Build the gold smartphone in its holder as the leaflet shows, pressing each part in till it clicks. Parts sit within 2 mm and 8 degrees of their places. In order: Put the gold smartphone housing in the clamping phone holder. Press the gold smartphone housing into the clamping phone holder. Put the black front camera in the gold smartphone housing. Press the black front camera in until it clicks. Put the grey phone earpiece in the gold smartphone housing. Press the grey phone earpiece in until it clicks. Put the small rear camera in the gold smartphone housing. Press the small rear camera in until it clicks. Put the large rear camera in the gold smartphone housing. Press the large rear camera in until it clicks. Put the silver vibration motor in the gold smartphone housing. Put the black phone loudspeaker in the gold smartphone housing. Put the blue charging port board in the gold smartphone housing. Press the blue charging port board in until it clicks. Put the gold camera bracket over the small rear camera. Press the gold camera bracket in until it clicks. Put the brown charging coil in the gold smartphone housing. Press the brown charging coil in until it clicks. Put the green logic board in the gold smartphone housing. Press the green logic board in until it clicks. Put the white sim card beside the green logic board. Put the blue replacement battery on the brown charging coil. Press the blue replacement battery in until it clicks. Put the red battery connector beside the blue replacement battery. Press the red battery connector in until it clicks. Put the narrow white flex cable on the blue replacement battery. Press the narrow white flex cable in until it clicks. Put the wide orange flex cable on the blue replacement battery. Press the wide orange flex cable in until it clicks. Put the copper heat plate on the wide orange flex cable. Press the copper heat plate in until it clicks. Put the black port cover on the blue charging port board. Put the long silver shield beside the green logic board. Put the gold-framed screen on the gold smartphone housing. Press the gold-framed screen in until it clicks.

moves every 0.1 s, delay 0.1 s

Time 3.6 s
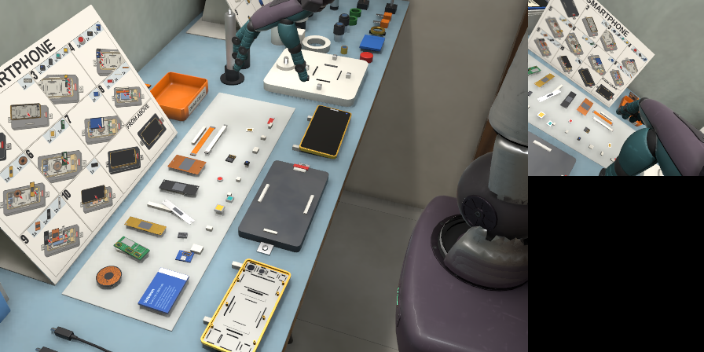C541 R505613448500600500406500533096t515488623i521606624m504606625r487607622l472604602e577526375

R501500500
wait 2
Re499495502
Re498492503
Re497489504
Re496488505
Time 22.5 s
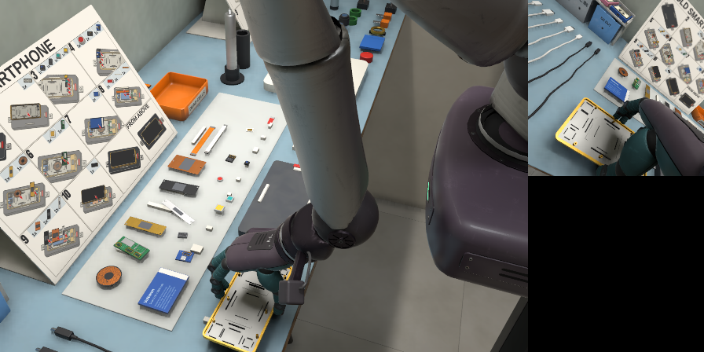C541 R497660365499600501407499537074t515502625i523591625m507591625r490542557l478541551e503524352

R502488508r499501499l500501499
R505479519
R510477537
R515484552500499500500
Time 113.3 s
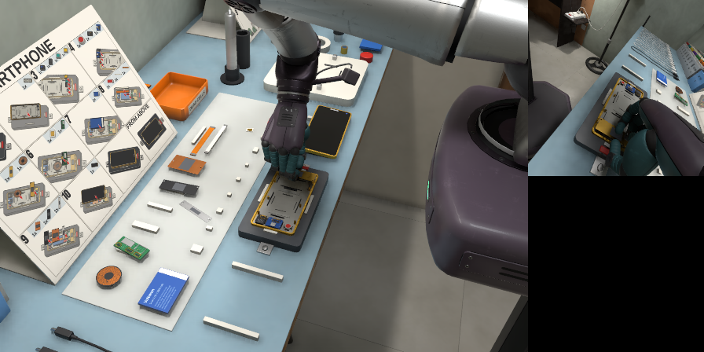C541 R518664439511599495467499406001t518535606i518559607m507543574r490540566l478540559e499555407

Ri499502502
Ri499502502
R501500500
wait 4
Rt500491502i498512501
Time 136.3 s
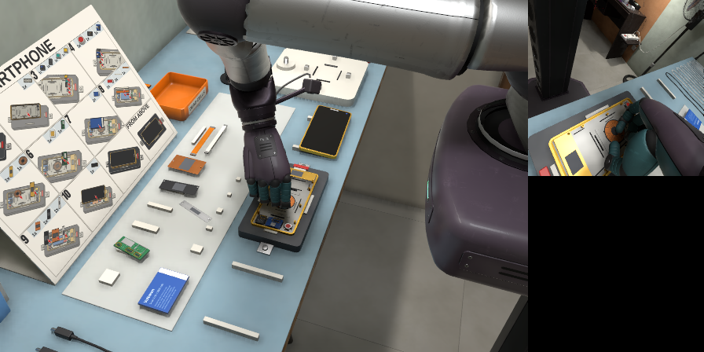C541 R510663423511599509518507402006t518532606i517563609m507543574r490540566l479539559e493552381

Ri500499499
R501498500
hold
Ri500499499
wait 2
R501498500
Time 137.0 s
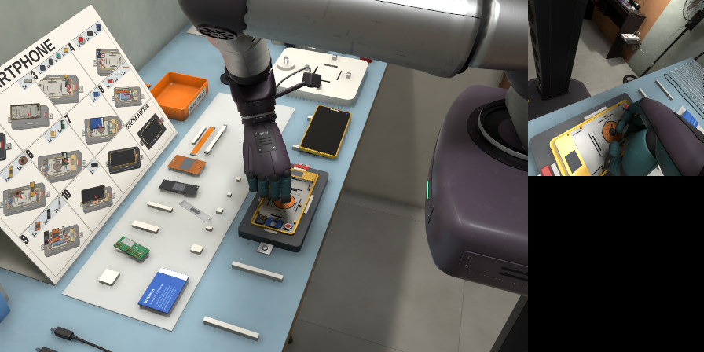C541 R510661423511599509518507402005t518532606i518562608m507543574r490540566l479539559e493550380

R501497500
hold
hold
hold
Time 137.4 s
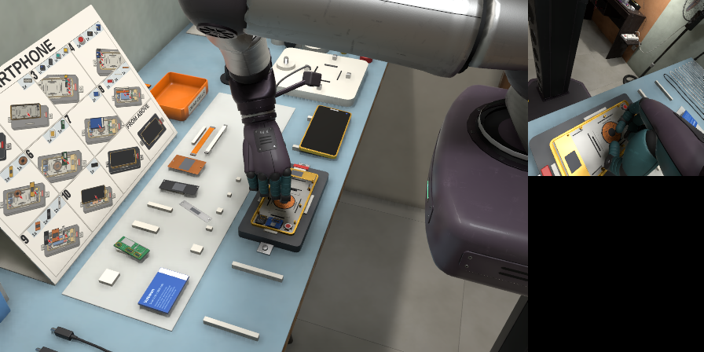C541 R510661423511599509518507402005t518532606i518562608m507543574r490540566l479539559e493550380

R501504502
R501509504500499500500
R502511503
R501509502
hold
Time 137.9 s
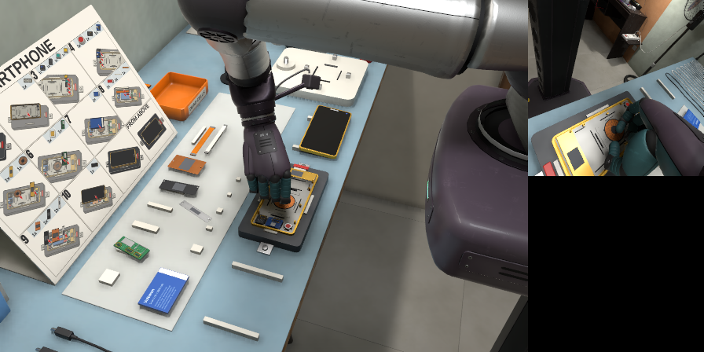C541 R510664424511599509519507402005t518532606i518562608m507543574r490540566l479539559e493553382

hold
R501500499
hold
R501500498
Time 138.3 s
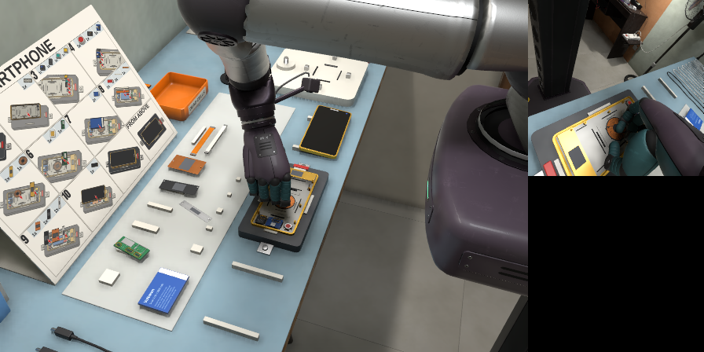C541 R510665424511599509519507402005t518532606i518562608m507543574r490540566l479539559e492553382

hold
R501500498
hold
R501500498
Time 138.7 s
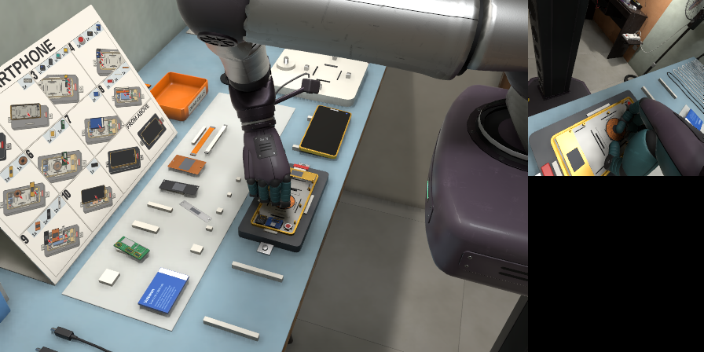C541 R510665423511599509519507402005t518532606i518561607m507543574r490540566l479539559e492553381

Ri500500501
R501501499
Ri500501501
R501502500
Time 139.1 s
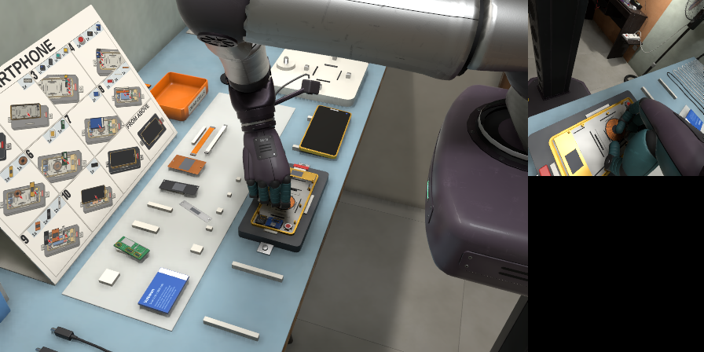C541 R510665423511599509519507402005t518532606i518561607m507543574r490540566l479539559e492553381

R501500500
R502494501
R502488502i499502501
R501488502
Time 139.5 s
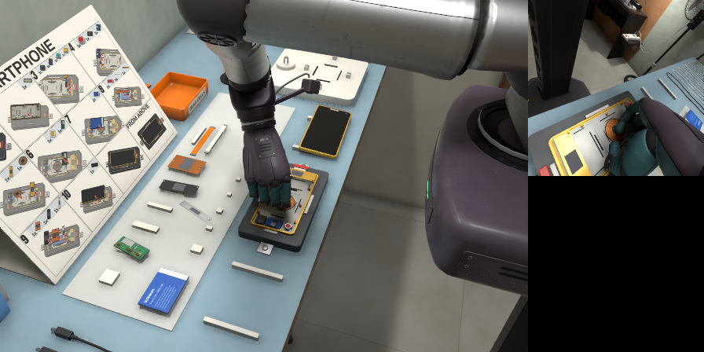C541 R510662423511599509519507402005t518532606i518562608m507543574r490540566l479539559e493552381

Ri500500499
R501498500i500499500
Ri500499500
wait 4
R501500499
hold
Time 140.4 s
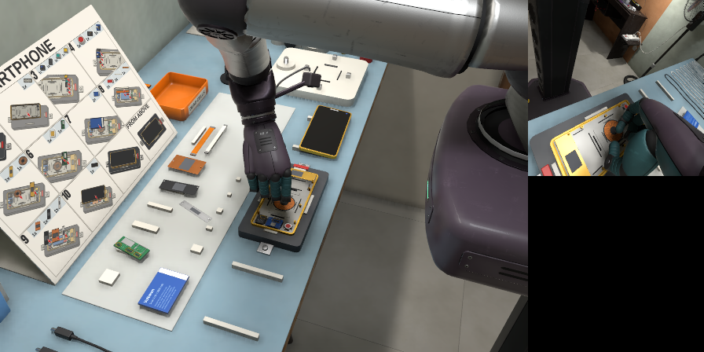C541 R510661423511599509519507402005t518532606i518562608m507543574r490540566l479539559e493550380

hold
hold
R491494497499503500500t499494501i499505500
R480489492499507500500
R463490485499512500500t500496500
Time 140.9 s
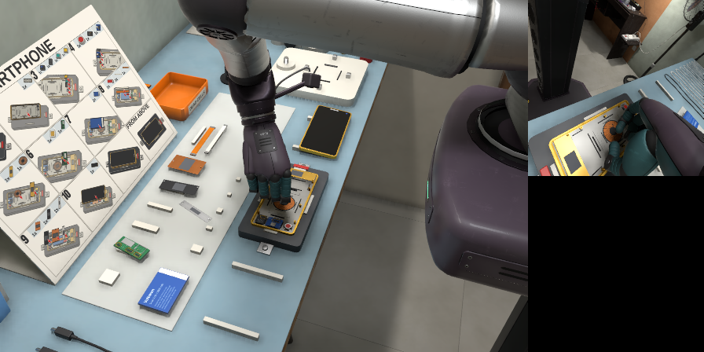C541 R508660422511599508517506402010t517529607i518564608m507543574r490540566l479539559e493549380

R452494480499516500500
R445498477498519500500
R444499477498520501500
R443499477498520501500
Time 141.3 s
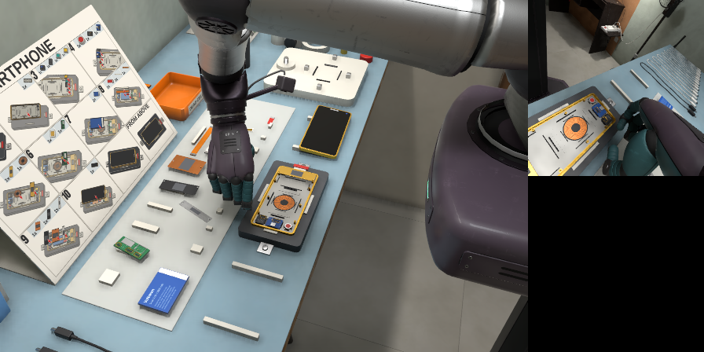C541 R490659415513599504497505400013t517527607i517567608m507543574r490540566l479539559e493547377

R443499477498520501500
R443499477498520501500
R443500477498519501500
R443500477498519502500
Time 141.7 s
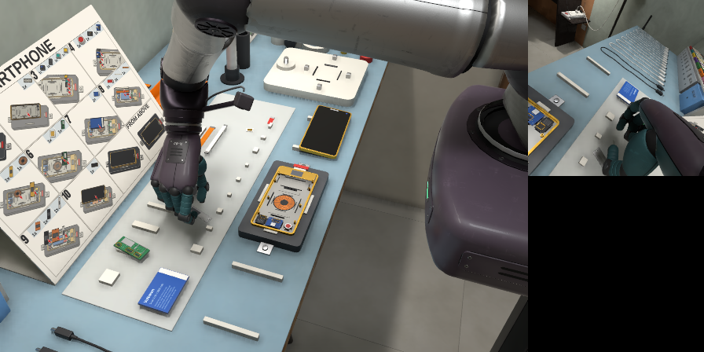C541 R469658406513599499472502404013t517527607i517567608m507543574r490540566l479539559e493548375

R445501477498519502500
R456504482499516502500
R469507487499512502500
R483506494
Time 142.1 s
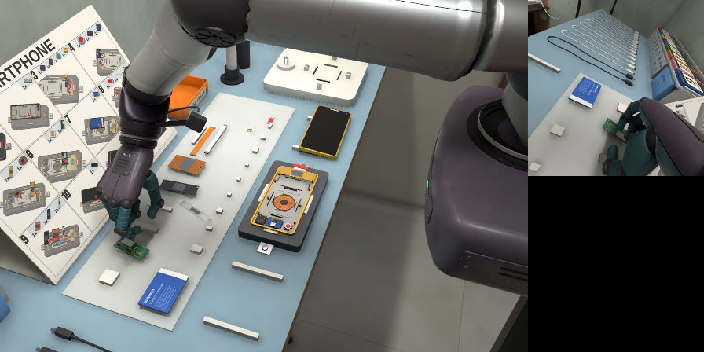C541 R450660398511599494452500412013t517527607i517567608m507543574r490540566l479539559e492550374

R494504498
hold
hold
R502499500500500500500
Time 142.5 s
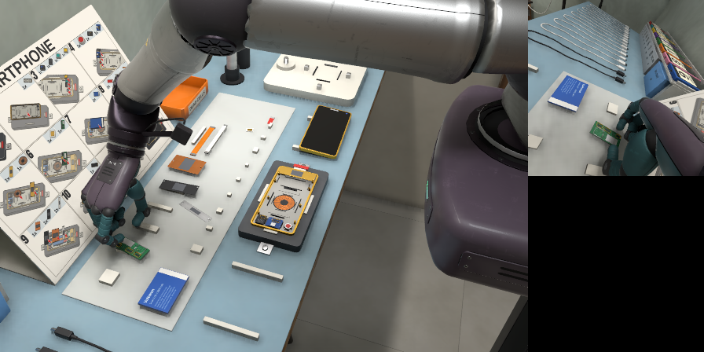C541 R447661397510599493448499414013t517527607i517567608m507543574r490540566l479539559e492551374

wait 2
R501499501
hold
R502503498e499506497
R503510492
R503514490
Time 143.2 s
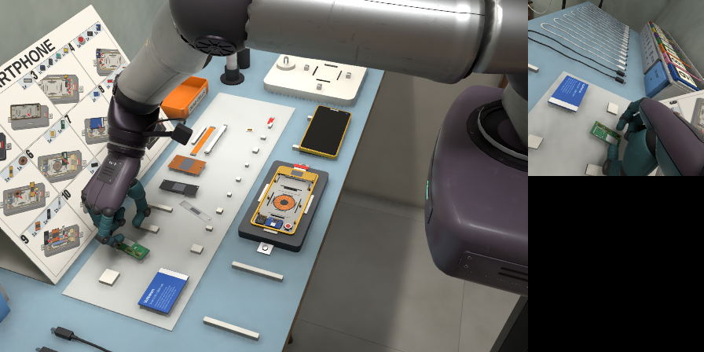C541 R447662396510599493449499414013t517527607i517567608m507543574r490540566l479539559e492553373

R502515493
R502511497
R502506500
hold
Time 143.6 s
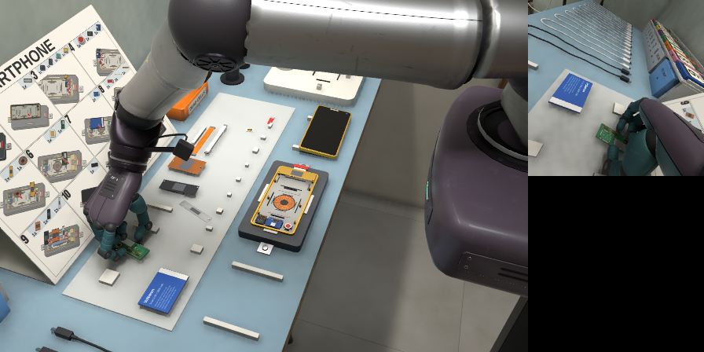C541 R447667394510599493449500414013t517527607i517567608m507543574r490540566l479539559e492555372

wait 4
R501499501
hold
hold
Rt500505500i501495500
hold
Ri501495500
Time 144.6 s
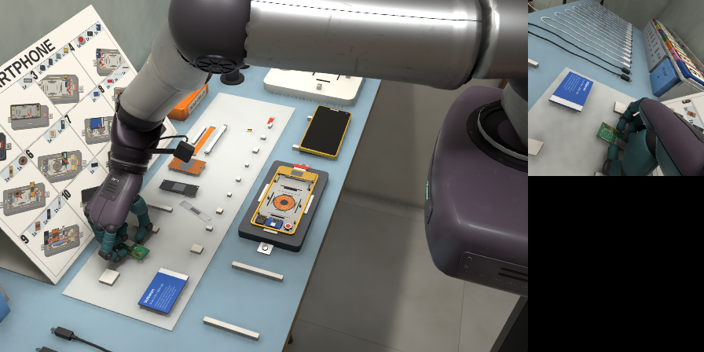C541 R447667394510599493448499414009t517529607i518564608m507543574r490540566l479539559e492555373

Rt500500499i500498499
Rt500502498i500496498m500500498r500500498l500500499
Ri500496497m500500497r500500497l500500497
R501498501t501505498i501495498m500500497
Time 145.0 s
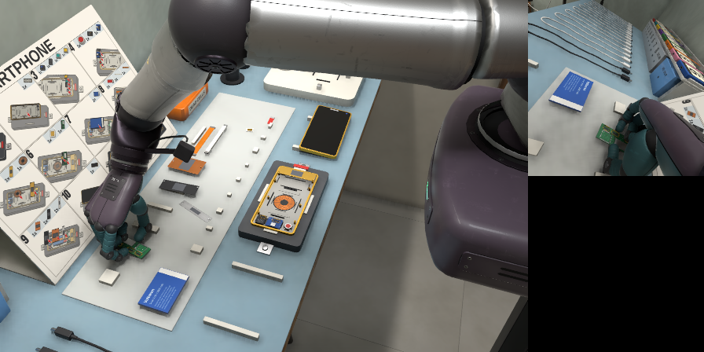C541 R447667394510599493448500414009t518529607i518563608m507543572r490540564l479539557e492555373

R501496500m500500497r500500497l500500497
R501494500t500504498m500500497r500500497
R501491500m500500497r500500497l500501498
R502492501
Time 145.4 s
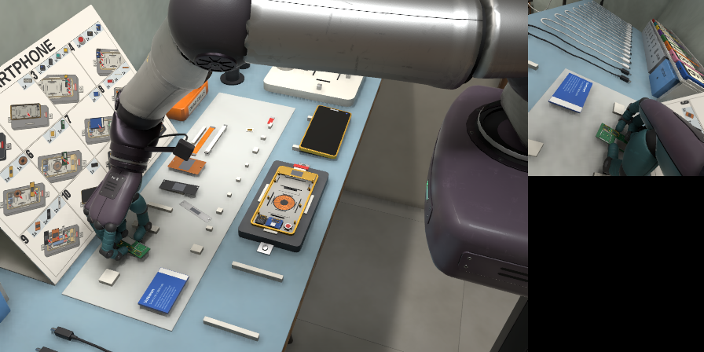C541 R447665394510599493448499414009t518529607i518563608m507543568r490540561l479540555e492554372

Rm500500497r500501498l500501498
hold
R501499500
Rm500501499r499501499l500500499
hold
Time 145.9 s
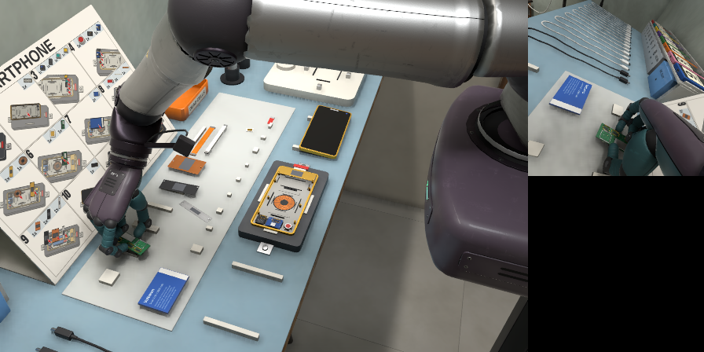C541 R448664394510599493448499414009t518529607i518563608m507544565r490541558l478541553e492553372

R504494502
R510484506501500500500
R523478513502499499500
R537480520503497498500
R549487527503496498500
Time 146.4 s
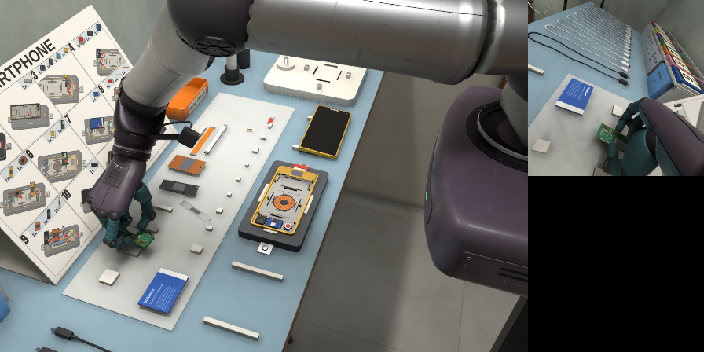C541 R453659397511599495449501414010t518529607i518563608m507544565r490542558l478541552e493547371

R554494530504495497500
R556498531504495497500
R556500530504495497500
R557500531504495498500
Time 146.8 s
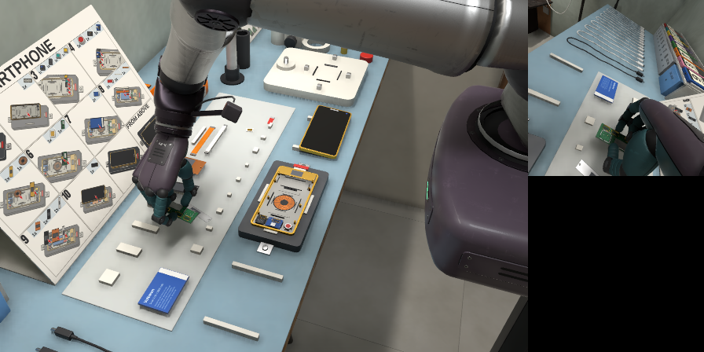C541 R474657409514599501455508411010t518529607i518563608m507544565r490542558l478541552e494543374

R557500531504495498500
R557499531505495497500e500503512
R556499531505495497500e500505513
R556502530505495497500e500507516
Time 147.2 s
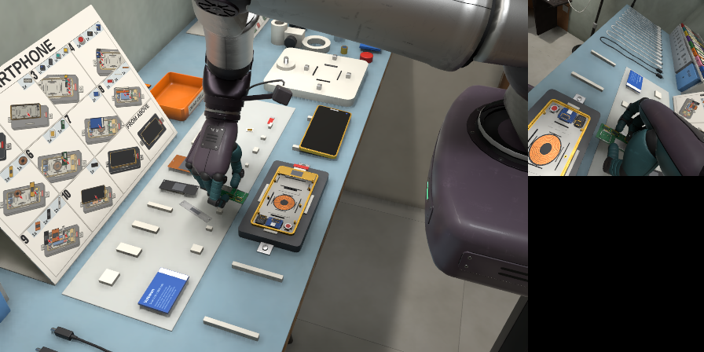C541 R492657419516598507460513409010t518529607i518563608m507544565r490542558l478541552e494543379

R556505530504495498500e500510520
R549509526504496498500e500512520
R537512519503497499500e500514517
R523514512502498499500e500513513
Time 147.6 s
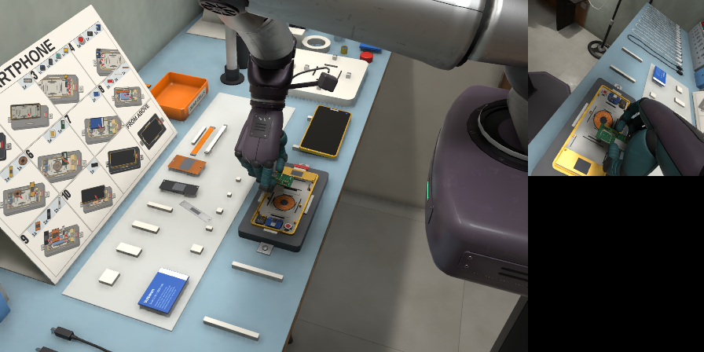C541 R513660431518597514466519408010t518529607i518563608m507544565r490542558l478541552e494547386

R511513506
R504509502
hold
R500501499
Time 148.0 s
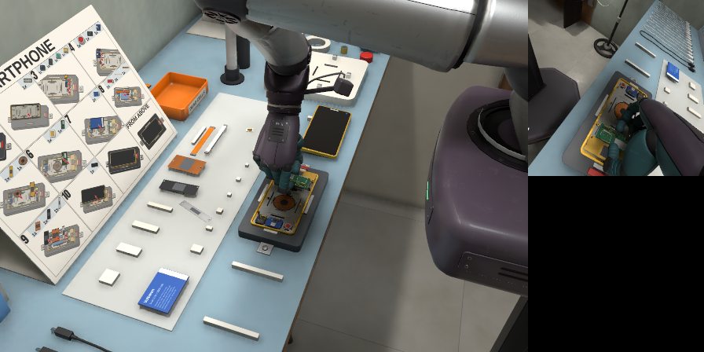C541 R515663432518597515467520408010t518529607i518563608m507544565r490542558l478541552e494550389

hold
hold
R501500500
Rt500502499i501497499
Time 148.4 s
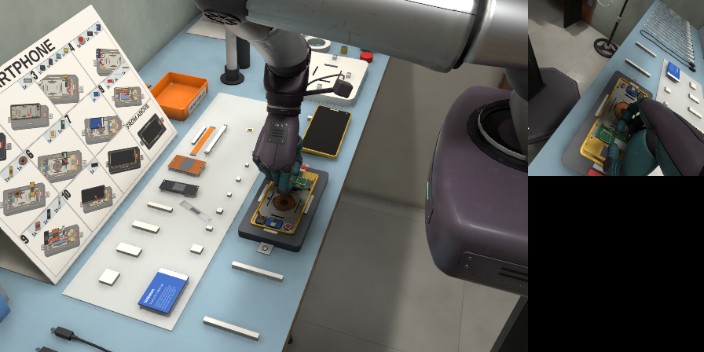C541 R515664432518597515467520408010t518529607i518563608m507544565r490542558l478541552e494550389

Rt500500499i500499500
Rt500498500i500502500
Rt500497500i500503500
hold
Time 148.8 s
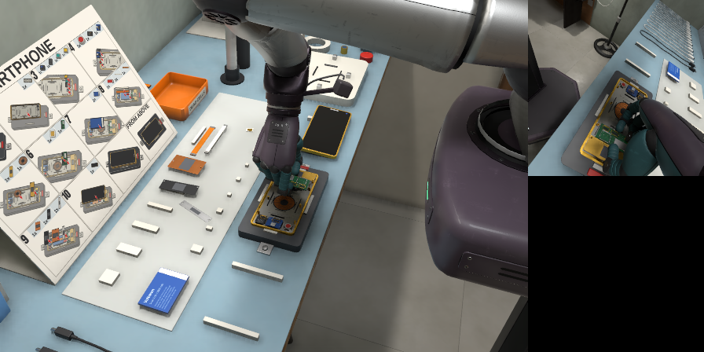C541 R515664432518597515467520408012t518527607i518565608m507544565r490542558l478541552e494550389

Rt500499500
R501498500i499501500
R501495500
R502494507496500501500i499501500m500500502r500500502l500500501
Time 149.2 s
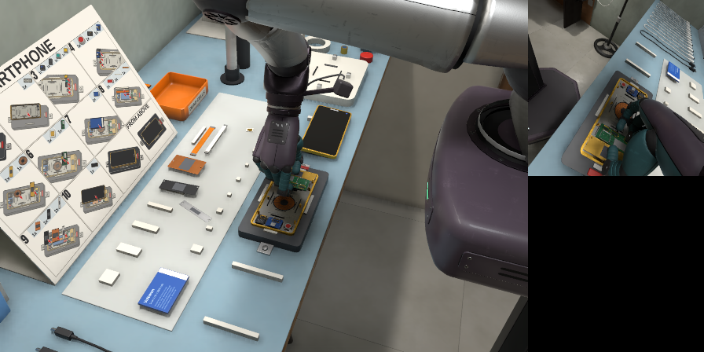C541 R515663432518597515467520408014t518526607i517566608m507544565r490542558l478541552e494550388

R505496519489500504500t500501500m500499505l501498503
R507501524487500505500m500500506
R505506517m500500506r500500502l501498503
R503508506r500500502l500500502
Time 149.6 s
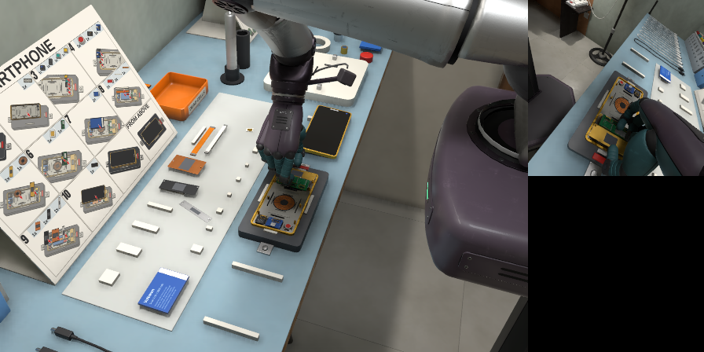C541 R517663438514599503466507406013t518527607i517567608m507544571r490541561l479539555e497553401

R501506500m499500503r500500502l500500502
R501504499500500500500r500500502l500500502
Rr500500502
R501498500r500500502l501500502
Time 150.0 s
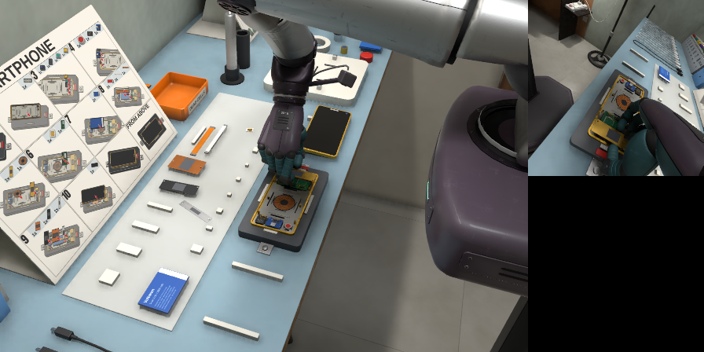C541 R516664438513599501467506406012t518527607i518566606m506544574r490541563l478538558e497554402

R501490500
R501486500r500499501
Rr500499501
hold
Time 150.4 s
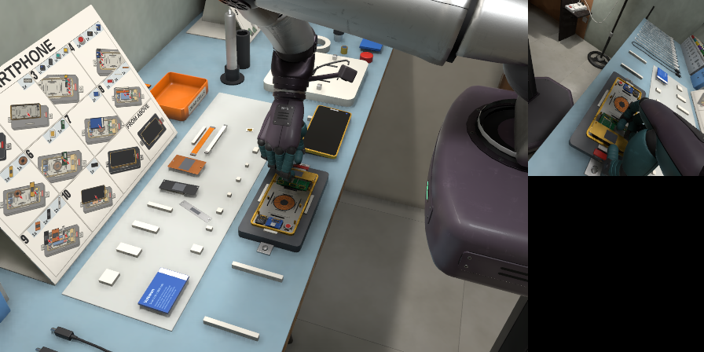C541 R516661438513599502466506406013t518527607i517567608m506544574r490541565l479539559e497551401

hold
Rr500500501
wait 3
R501500499
hold
hold
R499496504500508500500t500505500i501495500
R496492509500518500500
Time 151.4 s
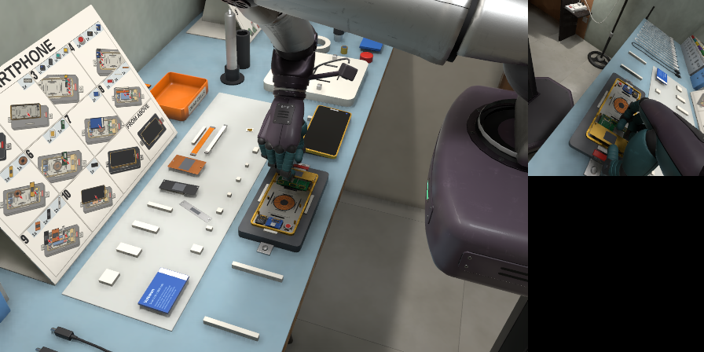C541 R516660438514599502464507407012t518528607i517566608m506544574r490540566l479539559e497551401

R493492516499531501500i501495500
R491496521499541501500
R491498524499546501500t500498499i500498499
R491499524499548501500t500501498i500496498m500500498r500500498l500501499e510493518
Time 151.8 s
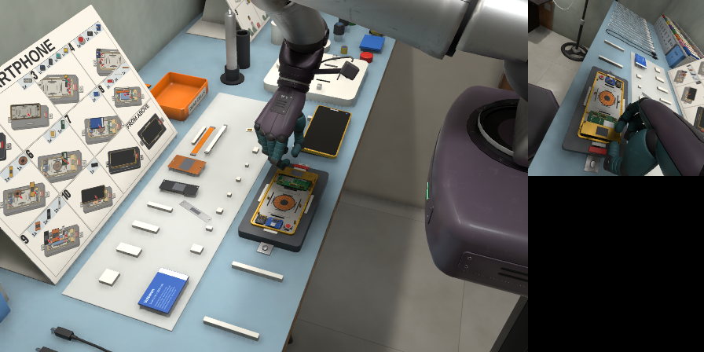C541 R513659444513599496432506427005t518532607i518562608m506544574r490540566l479539559e501548409

R490499523500548502500t500499499i500499499m501500500r500499500l500501500
R490499523500548502500t500502499i500498499m500500499r500500499l500500499
R490499523500547502500t500501501i500502501m500500501r500500501l500500501
R490500523500547502500
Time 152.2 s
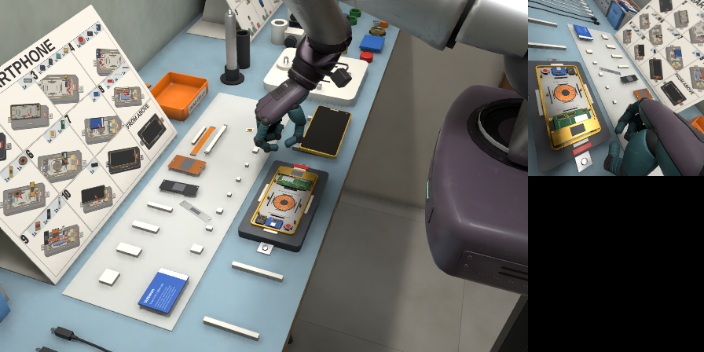C541 R509659452506599489402504480004t518532605i518560607m506543573r490540565l479539559e504544414

R490499523501548501500m500500501
R491499522501548501500e498488490
R490499521501548501500e496490486
R490500521501547501500e494490482
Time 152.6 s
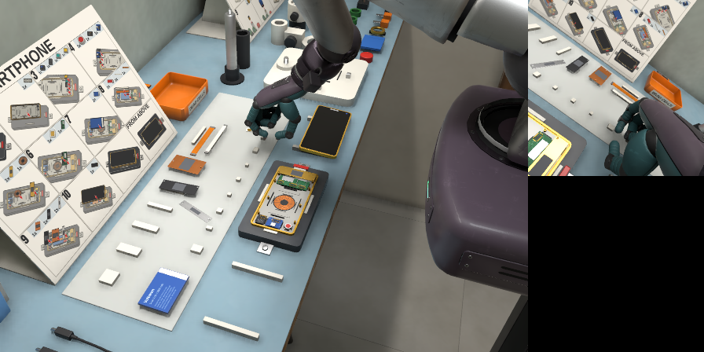C541 R505659461497599487408503539004t518533606i518561608m506543574r490540566l479539560e505539411

R490500521502548501500
R490500521502548501500
R490502520502548500500
R489505520501545500500e488504475
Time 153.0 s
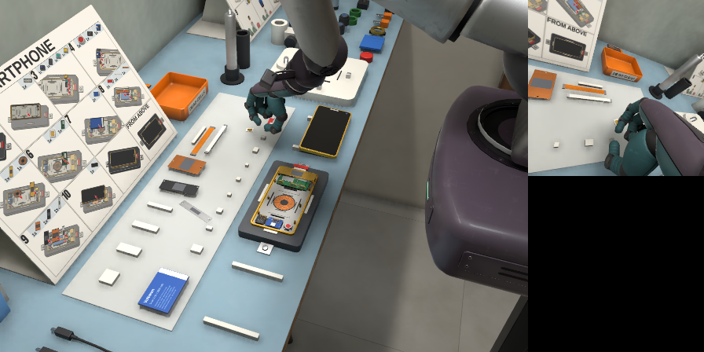C541 R500659471489599494454501589004t518533606i518561608m506543574r490540566l479539560e503536405

R491507516501537500500e487511477
R493508511501528500500e489514482
R497506506501516499500e493510489
Re496506494
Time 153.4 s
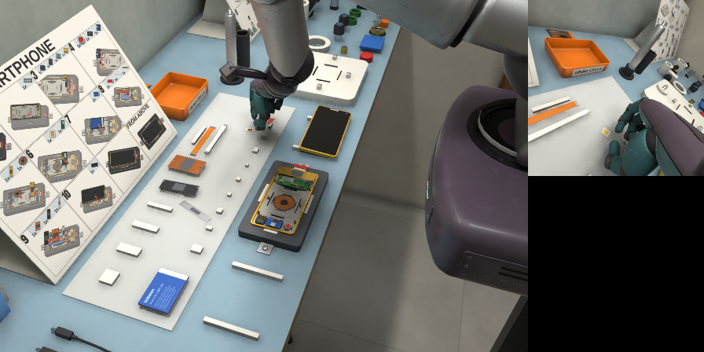C541 R497662475487599498489500599004t518533606i518561608m506543574r490540566l479539560e499539399

hold
hold
hold
R496508504501507500500
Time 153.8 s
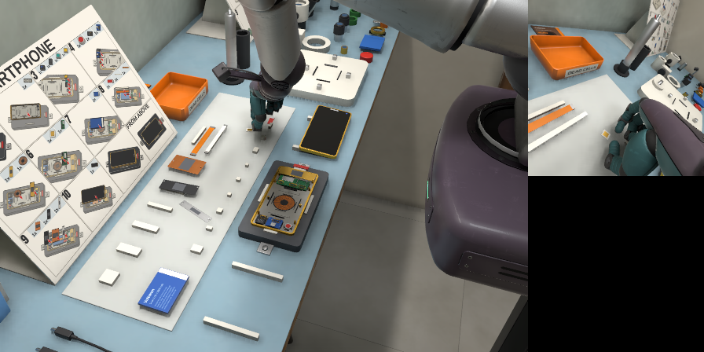C541 R497662476488599499492500600004t518533606i518561608m506543574r490540566l479539560e499540398

R491517508500513500500
R492520506500512500500
R496516503
R500509500
